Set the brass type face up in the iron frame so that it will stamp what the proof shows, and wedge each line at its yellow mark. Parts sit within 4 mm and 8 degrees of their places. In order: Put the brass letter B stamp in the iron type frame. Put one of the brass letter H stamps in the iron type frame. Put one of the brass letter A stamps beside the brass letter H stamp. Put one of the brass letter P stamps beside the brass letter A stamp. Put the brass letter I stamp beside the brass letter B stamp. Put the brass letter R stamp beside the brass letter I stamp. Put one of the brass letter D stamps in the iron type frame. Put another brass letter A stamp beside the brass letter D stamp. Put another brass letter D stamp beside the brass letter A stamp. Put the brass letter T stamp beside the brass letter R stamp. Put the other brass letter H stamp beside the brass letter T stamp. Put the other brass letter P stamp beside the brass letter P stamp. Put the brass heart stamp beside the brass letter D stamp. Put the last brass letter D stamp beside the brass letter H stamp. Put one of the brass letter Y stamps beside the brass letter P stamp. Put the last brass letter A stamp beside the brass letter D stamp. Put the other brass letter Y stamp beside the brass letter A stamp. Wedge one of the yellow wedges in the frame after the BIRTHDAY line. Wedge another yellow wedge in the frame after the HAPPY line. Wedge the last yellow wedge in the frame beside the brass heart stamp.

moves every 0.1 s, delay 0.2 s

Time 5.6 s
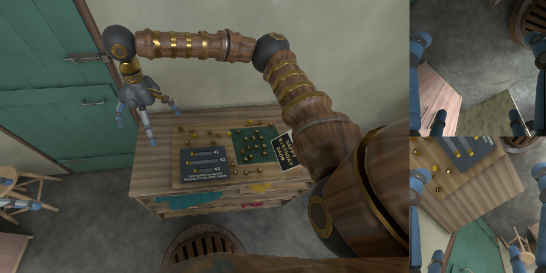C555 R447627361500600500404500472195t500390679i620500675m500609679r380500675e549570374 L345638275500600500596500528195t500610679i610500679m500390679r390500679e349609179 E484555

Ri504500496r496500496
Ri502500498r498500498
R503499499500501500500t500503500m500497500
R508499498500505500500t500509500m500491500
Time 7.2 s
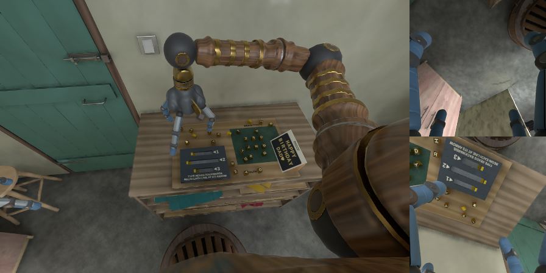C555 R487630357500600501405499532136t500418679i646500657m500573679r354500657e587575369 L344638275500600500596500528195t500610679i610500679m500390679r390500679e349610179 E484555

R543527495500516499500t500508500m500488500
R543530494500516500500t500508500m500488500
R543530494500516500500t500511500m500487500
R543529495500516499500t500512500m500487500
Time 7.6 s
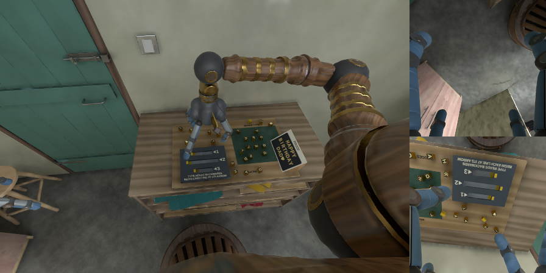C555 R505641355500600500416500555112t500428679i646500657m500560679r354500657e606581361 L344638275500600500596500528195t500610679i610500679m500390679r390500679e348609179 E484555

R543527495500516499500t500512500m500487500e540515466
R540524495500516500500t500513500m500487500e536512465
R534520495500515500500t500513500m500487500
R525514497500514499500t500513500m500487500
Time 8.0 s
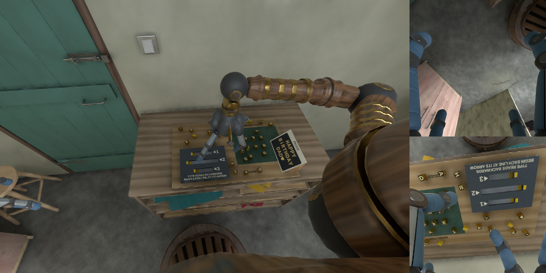C555 R524654353500600500433500574083t500442679i646500657m500545679r354500657e625591346 L344638275500600500596500528195t500610679i610500679m500390679r390500679e348609179 E484555

R517508498500511499500t500513499m500486499
R508504498500506500500t500513499m500488499
Rt500513500m500493500
Rt500511500m500496500
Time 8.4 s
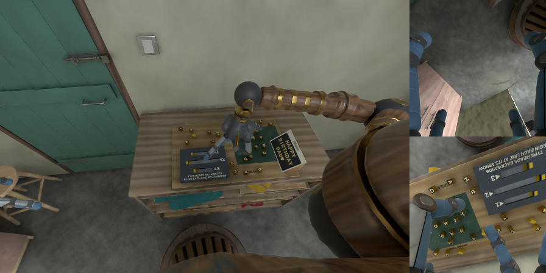C555 R533660352500600500448500585051t500458679i646500657m500530679r354500657e635595335 L344638275500600500596500528195t500610679i610500679m500390679r390500679e348609180 E484555

Rt500511500m500498500
Rt500504498i499500501m500491496r501500501
Rt500514492i495500505m500475486r505500505
R502499499t500503500i500500501m500501500r500500501
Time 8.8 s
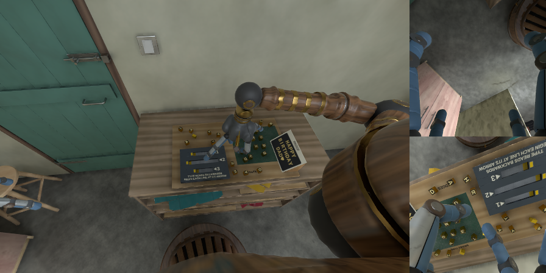C555 R533660352500600500448500586031t500473679i646500657m500524679r354500657e636596334 L344638275500600500596500528195t500610679i610500679m500390679r390500679e348609179 E484555

Rt500508497i498500502m500492495r502500502
Rt500513493i497500503m500485489r503500503
Rt500498503i502500498m500509505r498500498
Rt500500501i501500499m500501501r499500499
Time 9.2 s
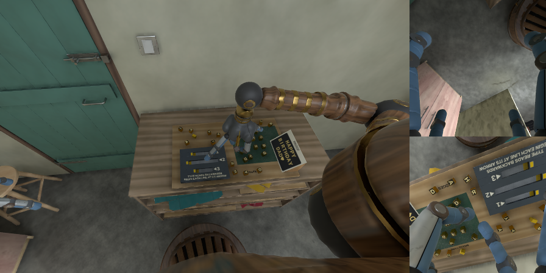C555 R533660352500600500448500586013t500481675i644500660m500513673r356500660e636596334 L344638275500600500596500528195t500610679i610500679m500390679r390500679e348609179 E484555

Rt500488507i504500496m500517510r496500496
R504501502t500495502i502500498m500508504r498500498
R510504507t500500501i499500500m500502502r501500500
R518509515t500502500i501500499m500503502r499500499
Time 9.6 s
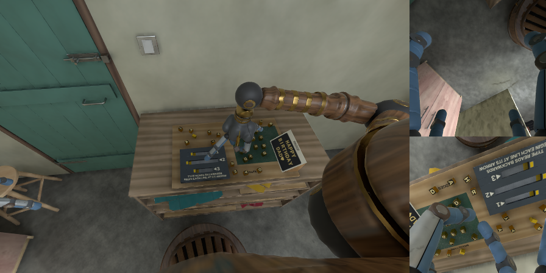C555 R533660352500600500448500585017t500479677i645500659m500516676r355500659e636596334 L344638275500600500596500528195t500610679i610500679m500390679r390500679e348609179 E484555

R526513524500501500500t500501501
R533516530e515497482
R537519533m500502501e515495482
R538520534500501500500
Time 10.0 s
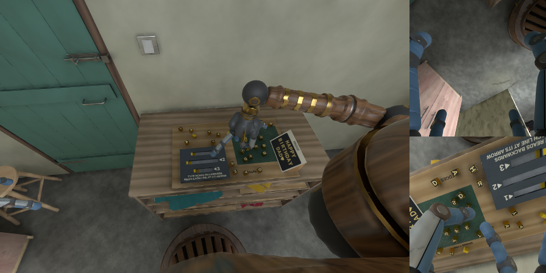C555 R542665361500600500449500586021t500479679i646500657m500520678r354500657e640596329 L344638275500600500596500528195t500610679i610500679m500390679r390500679e348609180 E484555

R538519534
R538519534
R538519535
R537520535501501499500e503500496
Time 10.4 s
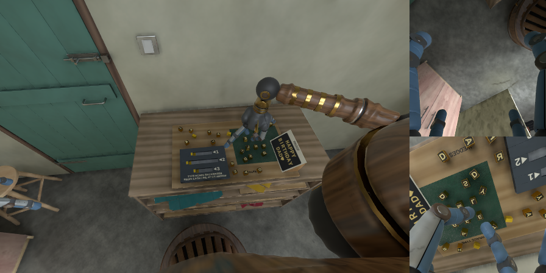C555 R559674376500600499449501586022t500479679i646500657m500521679r354500657e646595321 L344638275500600500596500528195t500610679i610500679m500390679r390500679e348609179 E484555

R537520535e501500499
R537519535e499503500
R537519534501501500500e497505502
R537519534e495504506
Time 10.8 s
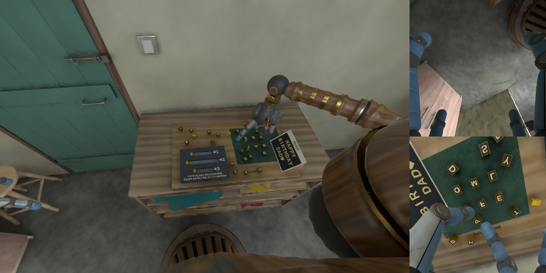C555 R575683392500600499450501587022t500479679i646500657m500521679r354500657e647596319 L344638275500600500596500528195t500610679i610500679m500390679r390500679e348609179 E484555

R537519535502501499500e493505508
R535516534502501499500e492505510
R532513531e491503512
R526511524501501499500
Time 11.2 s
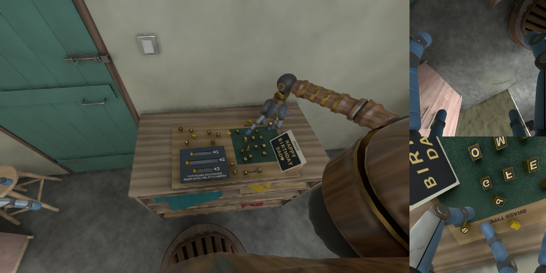C555 R592692408500600499451501587022t500479679i646500657m500521679r354500657e645598321 L344638275500600500596500528195t500610679i610500679m500390679r390500679e348609179 E484555

R517510516
R509508509
hold
hold
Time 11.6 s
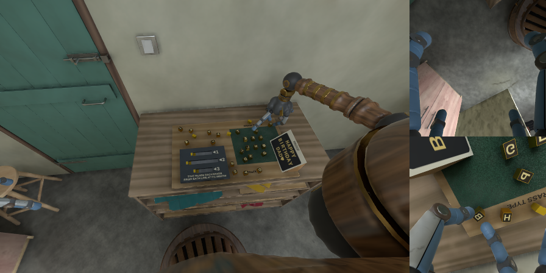C555 R602697417500600499452501588022t500479679i646500657m500521679r354500657e641599325 L344638275500600500596500528195t500610679i610500679m500390679r390500679e348609179 E484555

hold
hold
hold
hold
R499499500
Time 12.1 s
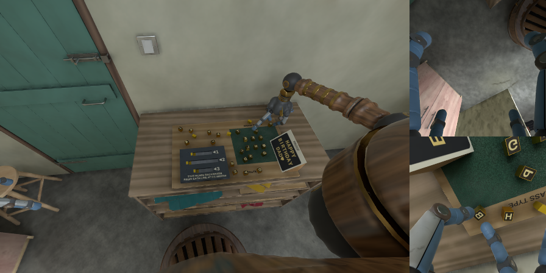C555 R602698418501600500452501588022t500479679i646500657m500521679r354500657e641600325 L344638275500600500596500528195t500610679i610500679m500390679r390500679e348609179 E484555

hold
R499499499
hold
hold
R500506499500502500500
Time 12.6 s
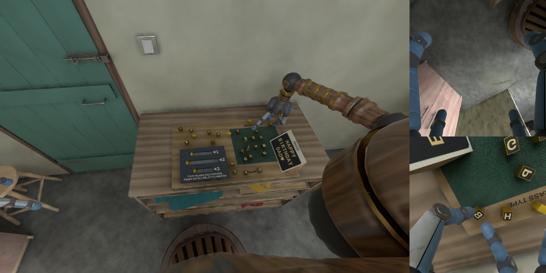C555 R602698418501600500452501588022t500479679i646500657m500521679r354500657e641600325 L344638275500600500596500528195t500610679i610500679m500390679r390500679e348609179 E484555

R499512499500503501500t500503500m500497500
R499512499t500506500m500495500
R500509499m500495500
Rt500506500m500494500
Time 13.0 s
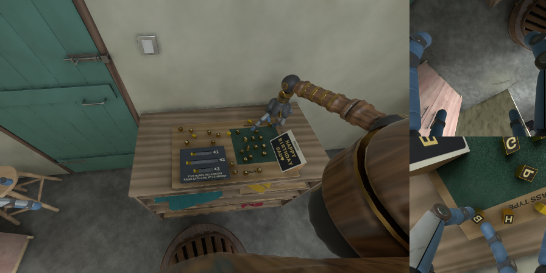C555 R601701418500600499454500589020t500480679i646500657m500520679r354500657e640602325 L344638275500600500596500528195t500610679i610500679m500390679r390500679e348609179 E484555

Rt500502498m500497498
Rt500504497i495500505m500493496r505500505
R501500500i493500506m500493495r507500506
Rt500506497i492500506m500492496r508500506
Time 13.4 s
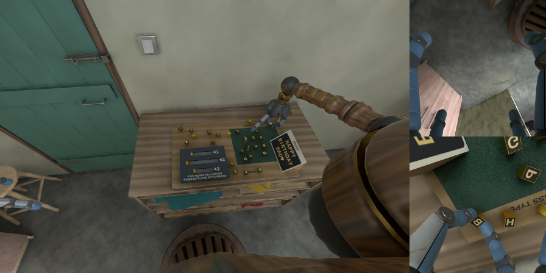C555 R601703418500600500454500589015t500483680i646500657m500518680r354500657e639603325 L344638275500600500596500528195t500610679i610500679m500390679r390500679e348609179 E484555

R500498499t500506498i493500506r507500506
R500494499i492500506r508500506
R500491499501501500500i492500506r508500506
R499493498501505500500i496500503r504500503e501495502
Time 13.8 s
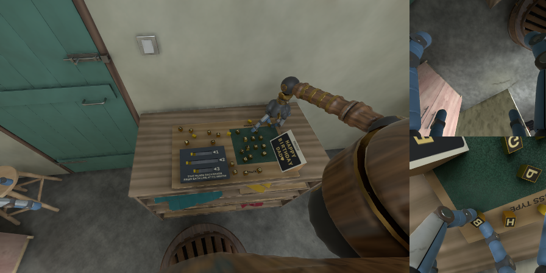C555 R601703418500600500454500589014t500484679i638500664m500517679r362500664e639603325 L344638275500600500596500528195t500610679i610500679m500390679r390500679e348609179 E484555

R497497497500509500500i497500502r503500502
R494499496500512500500
R493499495500514500500 L500500499
R492498494500515500500
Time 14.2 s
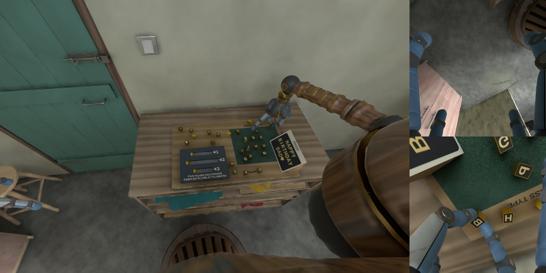C555 R601701417500600500463500593013t500484679i632500669m500517679r368500669e640602325 L344638275500600500596500528195t500610679i610500679m500390679r390500679e348609179 E484555

R491498493500515500500
R491499493500515500500
R492499494500515500500e498504501
R494499496500513500500e498503502
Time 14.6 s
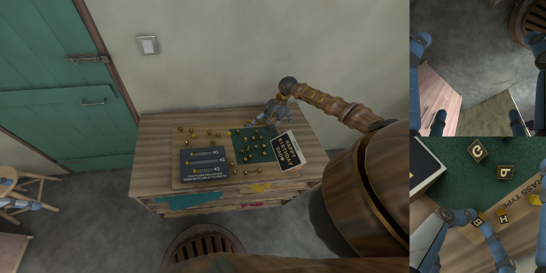C555 R597701415500600500486500599013t500484679i631500670m500517679r369500670e640605323 L344638275500600500596500528195t500610679i610500679m500390679r390500679e348609179 E484555

R497500497500511500500e498503501
R498504497
R500506498
R500504499500500500500
